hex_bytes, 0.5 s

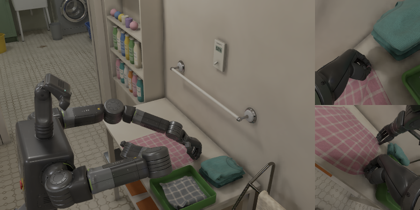R -55 1086 1206, 4 100 2, 83 -4 56, 0, tips 14 47 121, 21 57 125, 4 54 123, -12 52 121, -28 54 109. L 159 1087 1318, 1 100 1, -91 1 -43, 0, tips 16 -45 120, 21 -58 125, 4 -54 123, -12 -54 122, -28 -56 109. Base. Camera 1841, -1 50 86, 100 2 0

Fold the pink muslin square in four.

800800800800800800FFF800800800800800800800800800800800800800800800809811803800800800FFF8047D07ED7FC83C7F98098397F280082880080182D801800800800
